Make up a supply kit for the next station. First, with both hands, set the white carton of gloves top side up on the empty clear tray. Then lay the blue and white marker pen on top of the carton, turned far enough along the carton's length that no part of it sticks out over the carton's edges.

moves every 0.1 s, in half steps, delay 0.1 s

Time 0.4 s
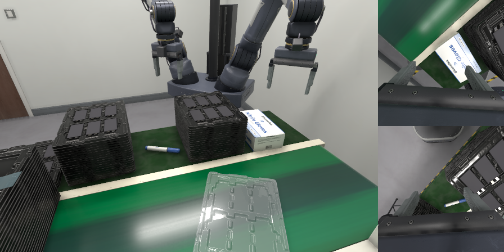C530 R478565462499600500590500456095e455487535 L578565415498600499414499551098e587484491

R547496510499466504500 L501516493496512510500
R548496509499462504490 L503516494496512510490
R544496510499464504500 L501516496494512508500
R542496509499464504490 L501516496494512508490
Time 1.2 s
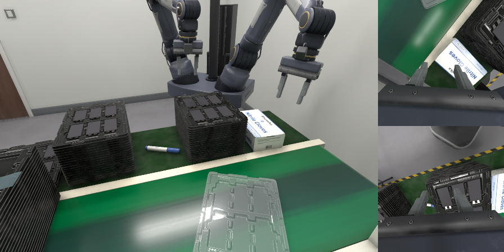C530 R497564464494600497599506508055e461486532 L579572411483598494425491565055e589486488

R535498507499464504500 L500510497494512508500
R534500506499464504491 L500512497494512508492
R534500509500462503500 L500512497496512510500
R532502507500464503492 L500510497496512510491
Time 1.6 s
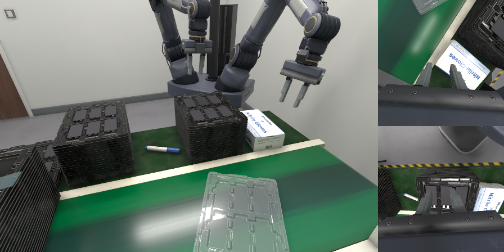C530 R505564466492600494593509535037e464487531 L579575410476597493432488572037e590487487

R532502507499462504500 L500510497494512511500
R535502507499462504492 L500510497493512510493
R534502506497464503500 L500510497494510508500
R531504506497464503493 L499510499496510510493
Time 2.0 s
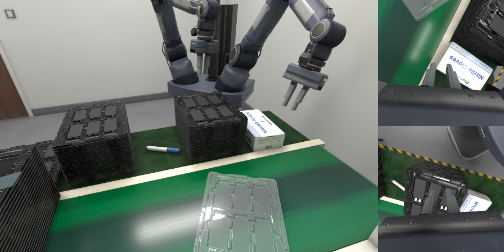C530 R512564467491599492579512560021e466487529 L579578409468594491440486579021e592488485

R530506507499464504500 L499510499496512510500
R532506507501464504495 L500510497496512510494
R532506507500464503500 L499510499496512510500
R531508506499464504500 L500510500496512510500
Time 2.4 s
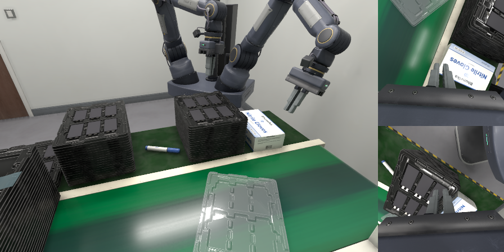C530 R519566467491599489560514579008e468488526 L579580408460591492448485584007e593490483

R530508507499464504500 L499508499494510508500
R531510506499462504492 L499510499494510508493
R531512506499462504500 L499512499496512510500
R531514506499462504500 L501510499496512510500
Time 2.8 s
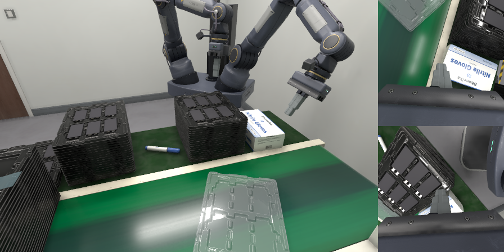C530 R526568468491599486535517592000e471490524 L579583407453588492456484588000e595492480

R531514506499464501500 L500510500494512508500
R530516507500464503500 L499510501494510508500
R528518506499464504500e507514479 L499510499496510510500
R528520506499464504500 L499512499496512510500
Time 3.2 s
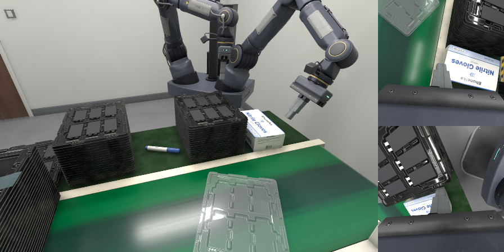C530 R533572469493598483508518598000e473491521 L579586407446584493465485592000e598495477

R527522504499464504500 L500512500496512510500
R527524504499462504500 L500512500496510510500
R527526504499462501500 L500512500494510508500
R527528504500464503500 L499512501494512508500
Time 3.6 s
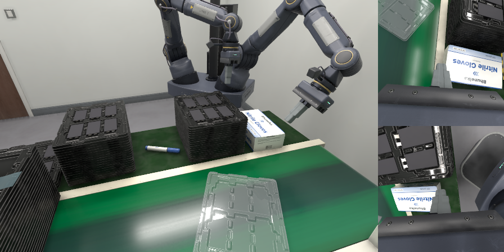C530 R539577469495598480479518596000e476495516 L579589406440580496474485595000e601499474

R524530504499464504500 L499512501496512510500
R524534504499462504500 L500514500496510510500
R521538504497464503500 L499514501494510508500
R521540504499464504500 L499516501494510508500
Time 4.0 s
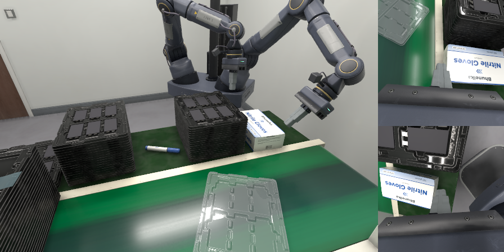C530 R545584470498598479453518587000e478498512 L579592406434575498483487598000e604504471

R518542504500464503500 L499516501497510508500
R516544502500466503500 L499518501499508507500
R508540503499476501500 L499516501497506503500
R506536503499484501500 L500514503
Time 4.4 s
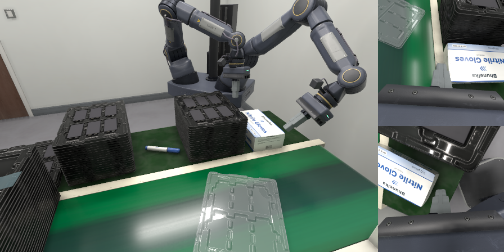C530 R548594470501598479432516572000e481503508 L579596405430571501490489599000e606508468

R501522501 L500508503
R500508503500498500500
R500500503
hold
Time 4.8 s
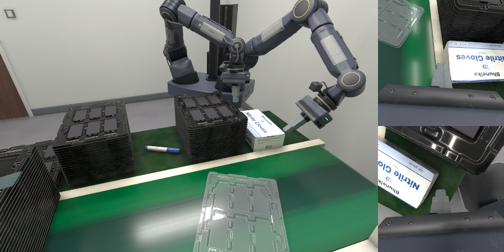C530 R549598470502598479429516568000e482505506 L579598405430571501491489599000e607510467

hold
hold
hold
R499498504 L499496504
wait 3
R499504501 L499504501
R500512500 L499512501
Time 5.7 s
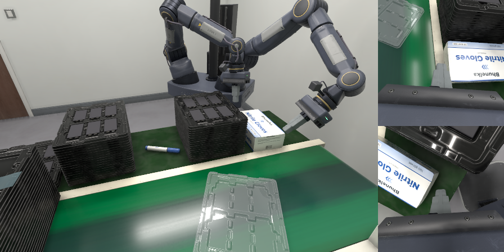C530 R549598470502598478429516568000e482505506 L579598406430571501491489599000e607509467

R501526499 L499524504
R503534497 L499532504
R503540494e510526482 L496540507
R503540492 L496540510
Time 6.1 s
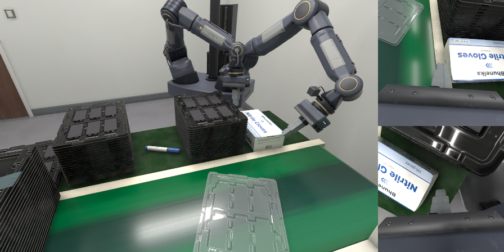C530 R549603469502598479429516568000e483508504 L579603406430571502491489599000e607512465

R504534490 L494532514
R507522487 L493522516
R507510487 L493510516
R506502489 L493500516
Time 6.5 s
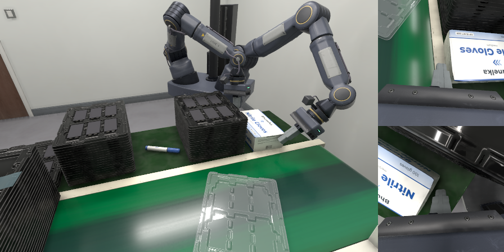C530 R550611467502598479429516568000e486513501 L578611408430571502491489599000e609515464

R504498493 L494496514
R503498494 L496496510
R503496494
R503494497 L496494507
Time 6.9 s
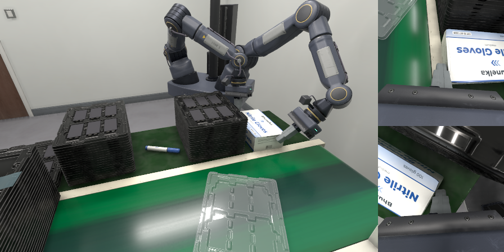C530 R551611465501598479429516568000e487514500 L577611410430572501491490599000e609514465

R503484497 L496486507
R501474499 L496476507
R501468499 L496470507
R501468499 L494470506
